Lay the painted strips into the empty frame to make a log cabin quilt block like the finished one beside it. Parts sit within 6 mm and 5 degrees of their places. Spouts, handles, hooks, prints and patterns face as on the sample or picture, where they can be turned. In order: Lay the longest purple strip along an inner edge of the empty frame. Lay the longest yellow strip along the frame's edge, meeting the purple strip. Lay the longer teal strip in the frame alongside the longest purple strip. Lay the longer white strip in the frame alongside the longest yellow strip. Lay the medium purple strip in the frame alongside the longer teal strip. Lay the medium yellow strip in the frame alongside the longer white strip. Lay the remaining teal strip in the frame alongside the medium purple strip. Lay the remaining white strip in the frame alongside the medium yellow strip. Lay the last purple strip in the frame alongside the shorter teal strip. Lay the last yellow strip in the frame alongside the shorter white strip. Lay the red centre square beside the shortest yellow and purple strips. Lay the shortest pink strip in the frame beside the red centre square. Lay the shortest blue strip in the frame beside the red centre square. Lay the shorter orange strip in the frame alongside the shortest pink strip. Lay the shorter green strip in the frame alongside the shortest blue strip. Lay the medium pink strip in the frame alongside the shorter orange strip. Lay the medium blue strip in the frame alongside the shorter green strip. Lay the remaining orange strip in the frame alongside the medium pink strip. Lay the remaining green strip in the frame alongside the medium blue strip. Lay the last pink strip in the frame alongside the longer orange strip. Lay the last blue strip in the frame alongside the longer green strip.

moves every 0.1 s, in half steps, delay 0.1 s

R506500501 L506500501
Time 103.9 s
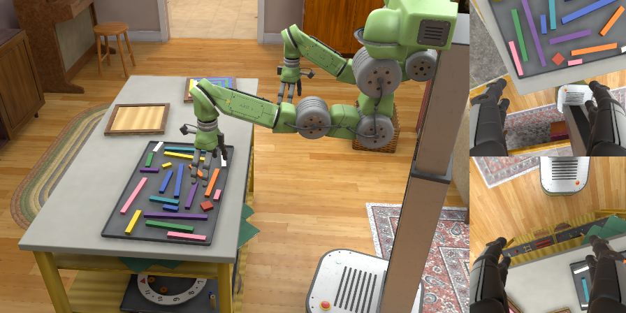C534 R552708649500600500461500408126t518426647i518574647m482574647r482426647e625674628 L480708539500600500539500592126t518574647i518426647m482426647r482574647e560661536

R506504501
hold
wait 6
R502504504500502500500 L508500503
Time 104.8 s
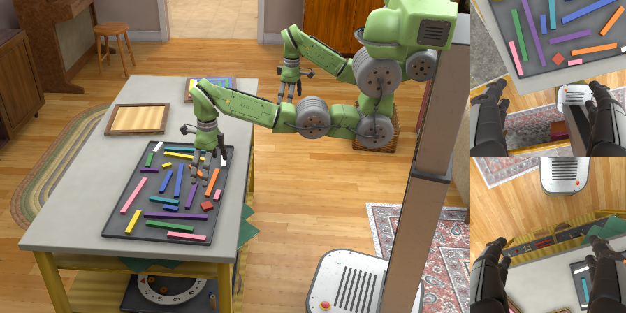C534 R552708649500600500461500408126t518426647i518574647m482574647r482426647e625674628 L480708539500600500539500592126t518574647i518426647m482426647r482574647e559660535

R492512517500510500500t500506500i500494500m500494500r500506500 L515502508500502500500
R480524533500522500500t500512500i500489500m500489500r500511500 L524506515500504500500
R469538560500536502500t500511500i500489500m500489500r500511500e453514514 L533510524500508500500e496520504
R463550583500550502500t500509499i500489499m500489499r500511499e460498517 L542512533500510500500e501530506
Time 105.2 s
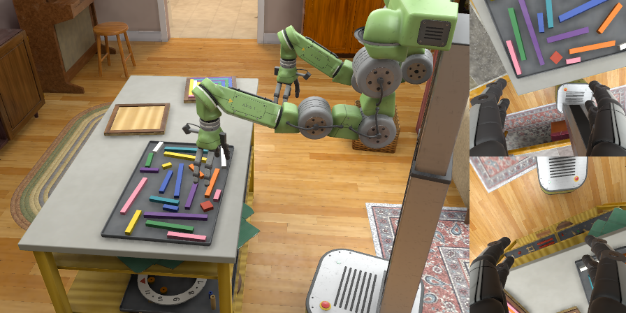C534 R549711653501600500452501413114t518435647i518565647m482565647r482435647e621676630 L482709540500600500541500591126t518574647i518426647m482426647r482574647e561661536

R466558605498558502500t500506500i500489500m500489500r500511500e458488521 L549514539500510500500e505536507
R473562616498564500500t500505500i500489500m500489500r500511500e457488527 L553514540500510500500e509534507
R480564623500566500500t500505500i500488500m500488500r500512500e455490531 L553516540500512500500e509534507
R486564622502564500500t500507500i500489498m500489498r500511498 L551516540500512500500
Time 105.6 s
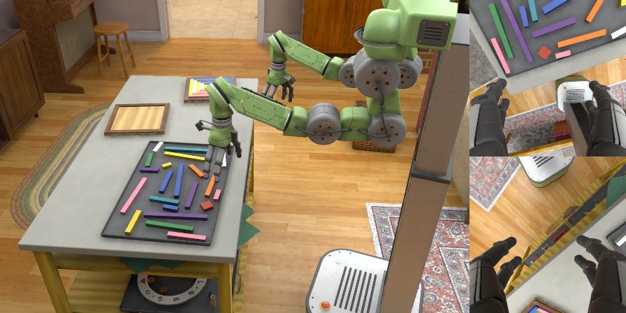C534 R542724675500600499420500440093t518443647i518552647m482552647r482448647e613673637 L491711548499600500548500588126t518574647i518426647m482426647r482574647e568667538

R490560616500560500500t500508500i500489494m500489494r500511494 L549514539500512498500
R492552604502554502500t500508500i500488488m500488488r500512488 L544512533500510498500
R495540579502542504500t500509498i500487486m500487486r500512486 L535510526500508498500
R498528553502528504500t500509494i500489489m500489489r500511489 L526508517
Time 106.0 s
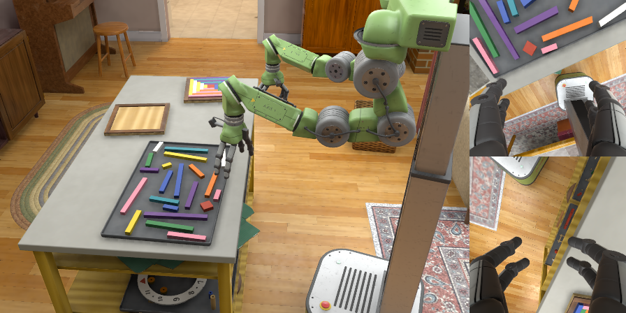C534 R539735697501600499403501477068t518452647i518537638m482537638r482463638e604674650 L500714555499600500555500584126t518574647i518426647m482426647r482574647e576670539

R501514526502514502500t500509491i500490495m500490495r500510495 L517504508500502500500
Rt500509488i500491498m500491498r500510498
Rt500511490i500495500m500495500r500505500
R504502500t500510493i500495500m500495500r500505500
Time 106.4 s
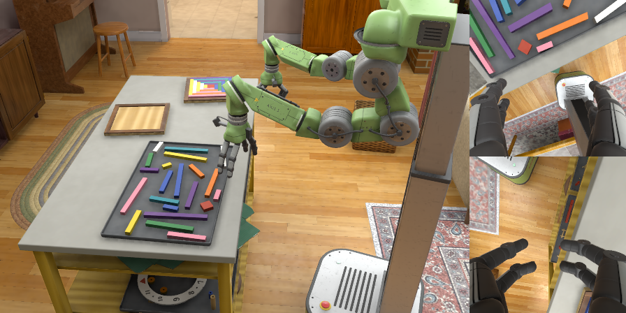C534 R538738702500600499401500486043t518465636i518524631m482524631r482476631e601675654 L502714557500600500556501583126t518574647i518426647m482426647r482574647e578671539

Rt500508497r500503500
Rt500508499i500497500m500497500
R506502501t500504499i500497499m500497499r500503499 L508502503
R508504501t500509496i500488494m500488494r500512494 L510502503
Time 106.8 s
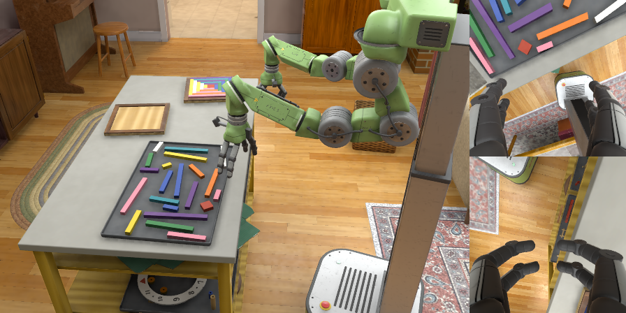C534 R538738702500600500401500486028t518476631i518521631m482521631r482479631e601675654 L502714557500600500556500583126t518574647i518426647m482426647r482574647e578671539

Rt500503500i500499500m500499500r500501500
R506502501t500505498i500493497m500493497r500508497
Rt500498502i500506503m500506503r500494503
hold
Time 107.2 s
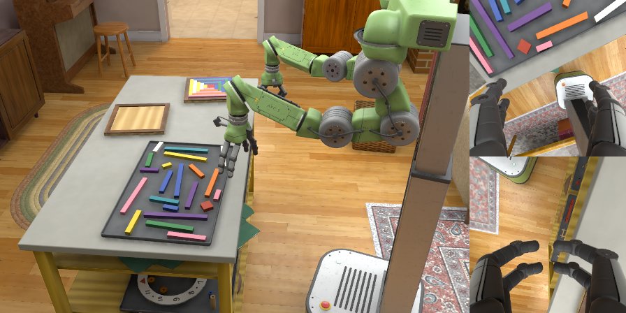C534 R539738702500600500401500486017t518482629i518515628m482515628r482486628e602675654 L502714557500600500556500583126t518574647i518426647m482426647r482574647e578671539

hold
B501499504
B501498512
B502496521
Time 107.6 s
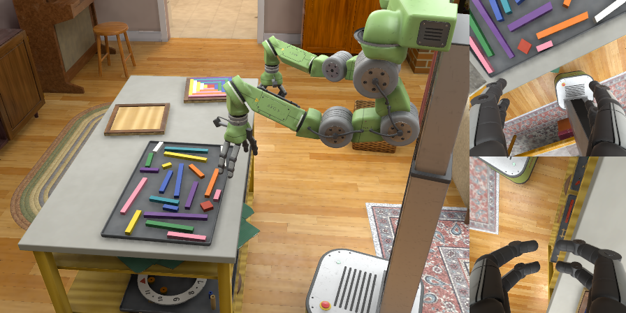C534 R538738702500600500401500485024t518479631i518520630m482520630r482480630e601675654 L502714556500600500555500583126t518574647i518426647m482426647r482574647e578671539

B503494528
B505492535
B506491543
B507490550
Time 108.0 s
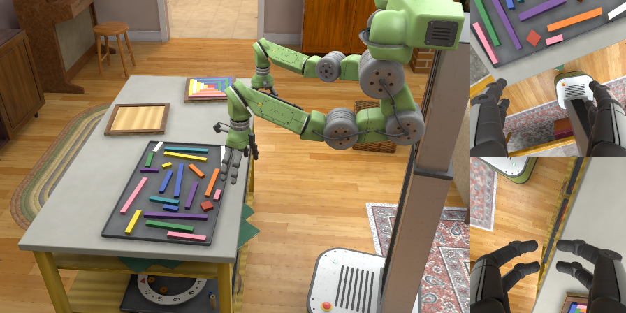C534 R526738696500600500403500477025t518479631i518520630m482520630r482480630e595675654 L504714548500600500548500588126t518574647i518426647m482426647r482574647e581671537

B507489557
B508487562
B509486568
L508502501 B509485574
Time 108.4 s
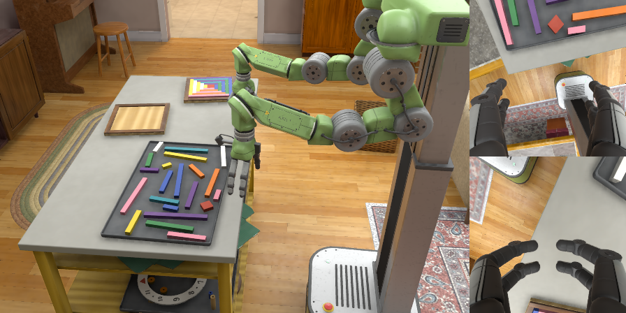C534 R505738682500600500408500461025t518479631i518520630m482520630r482480630e581675651 L507714532500600500533500595126t518574647i518426647m482426647r482574647e585671534

B508484578
B507484581
B509484584
B511484586
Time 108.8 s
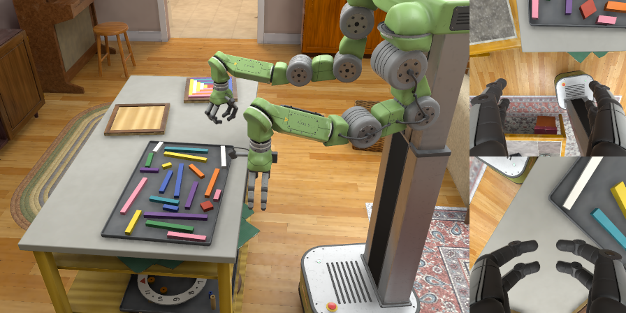C534 R483738660500600499419499441025t518479631i518520631m482520631r482480630e563675644 L519713515500600499510501599126t518574647i518426647m482426647r482574647e593671530

L500508484 B513484587
R508500497 B514483587
B513482587
B512482586
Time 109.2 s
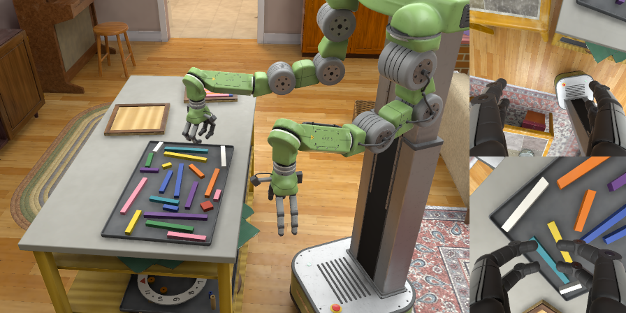C534 R463738623500600500437500423025t518479631i518520631m482520631r482480630e546675630 L534715492500600500485500599126t518574647i518426647m482426647r482574647e602672528

B511483584
B511484582
B510485579
B509486575
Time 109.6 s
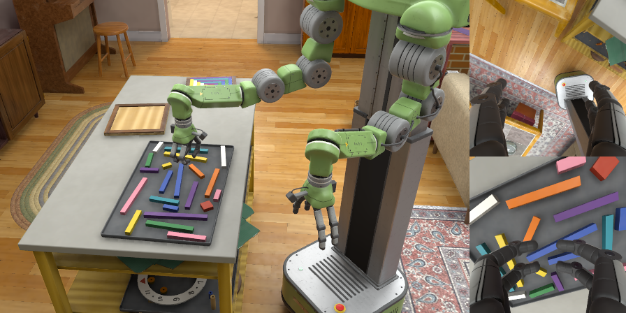C534 R455738589500600500457500410025t518479631i518520631m482520631r482480630e531675615 L556714479500600499461500592126t518574647i518426647m482426647r482574647e610672530

B509486570
B509486564
R494502503 B509487558
R498500500 B508488553
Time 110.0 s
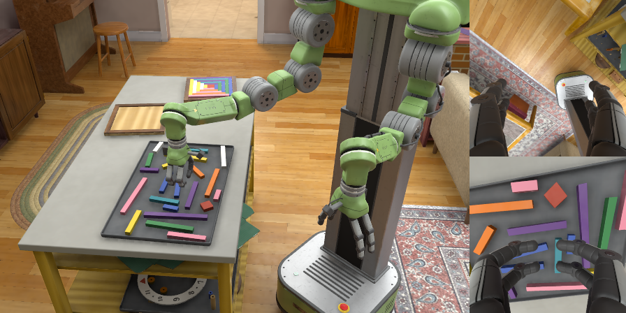C534 R453738559500600500476500403025t518479631i518520631m482520631r482480630e521675599 L573715471500600500444500583126t518574647i518426647m482426647r482574647e617671531

B507490546
B505492539
B504494531
B502495523
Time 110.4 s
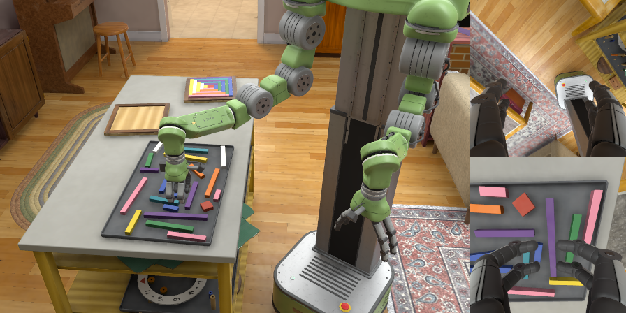C534 R454739540500600500489500401025t518479631i518520631m482520631r482480630e517675587 L585715468500600500434500575126t518574647i518426647m482426647r482574647e621671533

B502496515
B501498507
hold
hold
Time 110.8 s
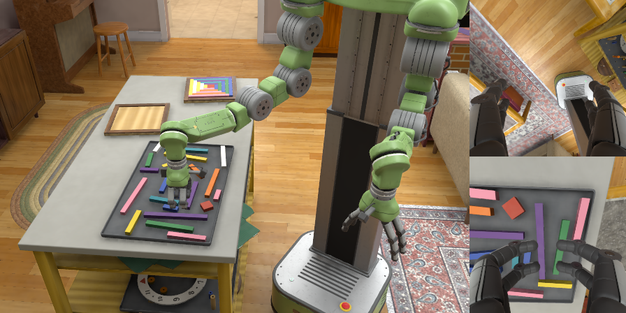C534 R455738534500600500492500400025t518479631i518520631m482520631r482480630e516675583 L589715468500600500431500572126t518574647i518426647m482426647r482574647e623671534

hold
hold
R503510508
R502524514
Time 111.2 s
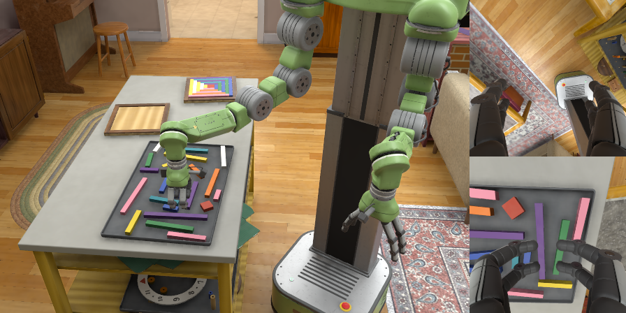C534 R455738534500600500492500400025t518479631i518520631m482520631r482480630e516675583 L589715467500600500431500572126t518574647i518426647m482426647r482574647e623671534

R500536520
R500540520
R502546520500502500500
R502548516
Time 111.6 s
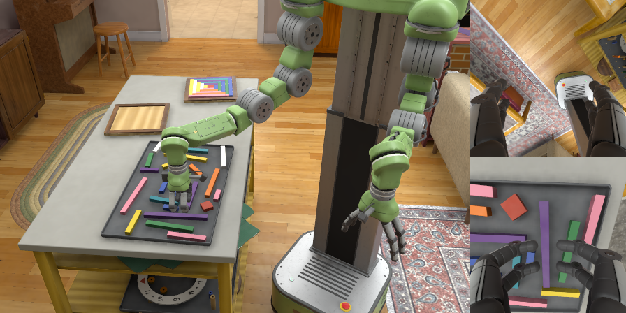C534 R455746538501600500492500400025t518479631i518520631m482520631r482480630e516678585 L589715467500600500431501572126t518574647i518426647m482426647r482574647e623671534

R501546510
R503542506
R502534502
R502526502
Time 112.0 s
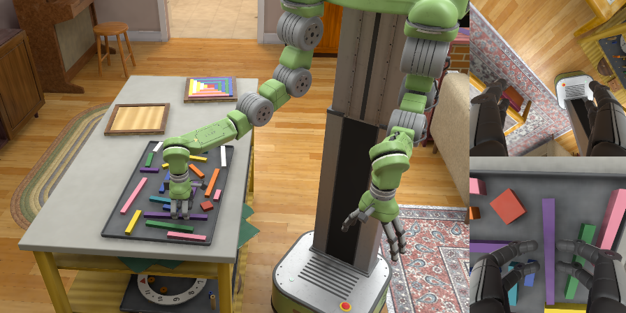C534 R456756540501600500492500400025t518479631i518520631m482520631r482480630e517682586 L589715467500600500431500572126t518574647i518426647m482426647r482574647e623671534

hold
hold
hold
hold
hold
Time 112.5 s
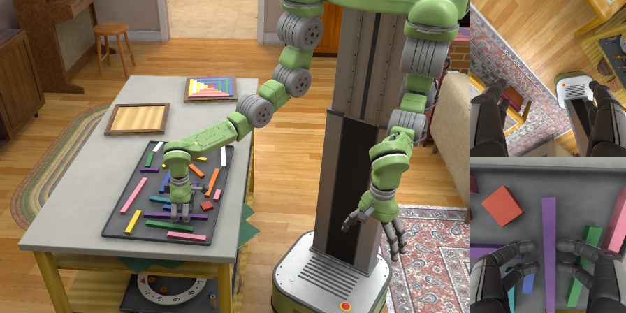C534 R456759540500600500492500400025t518479631i518520631m482520631r482480630e517683586 L589715467500600500431500572126t518574647i518426647m482426647r482574647e623671534

R502496498
hold
R502496500
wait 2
Rt500502500
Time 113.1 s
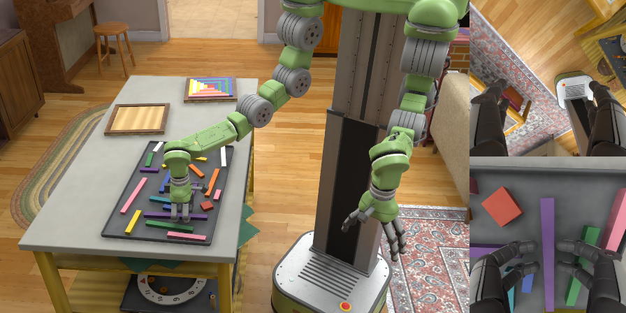C534 R456758539500600500492500400025t518479631i518520631m482520631r482480630e516683585 L589715467500600500431500572126t518574647i518426647m482426647r482574647e623671534

Rt500507500i500495500m500495500r500505500
hold
Ri500495500m500495500r500505500
Rt500503500i500495500m500495500r500505500
Rt500497500i500499500m500498500r500505500
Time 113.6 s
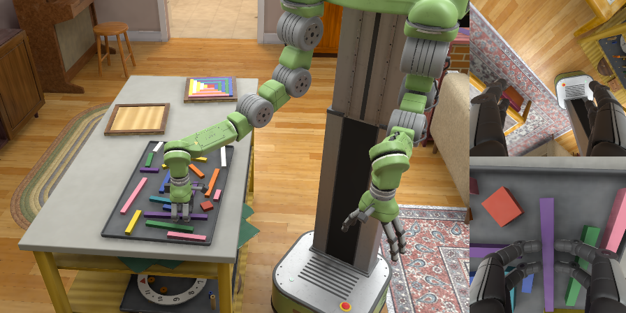C534 R456758539500600500492500400015t518485631i518516631m482516631r482484630e516683585 L589715467500600500431500572126t518574647i518426647m482426647r482574647e623671534

Rt500498499i500499499r500501499
Rt500501498i500496497m500496497r500503497
Rt500503498i500494497m500494497r500505497
hold
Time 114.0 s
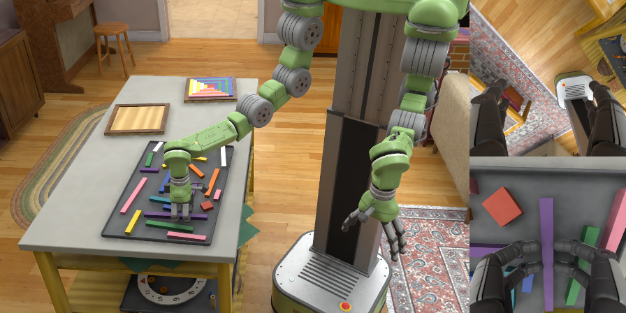C534 R456758539500600500491500400015t518484630i518515630m482515631r482485631e516683585 L589715467500600500431500572126t518574647i518426647m482426647r482574647e623671534

hold
R502470502r500506497
R502424502t500503499i500495498m500495498r500507497
R497368506i500494497m500494497r500508496
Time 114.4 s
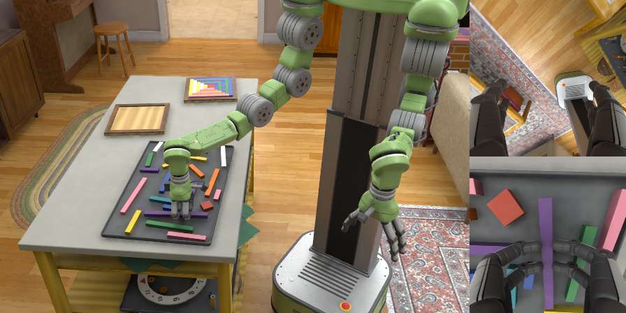C534 R456754539500600500492500400012t518485630i518514630m482514630r482485630e517683586 L589715467500600500431501572126t518574647i518426647m482426647r482574647e623671534

R494330517t500504498i500493497m500493496
R486316536500498500500i500493496
R477326559
R464358585502498498500
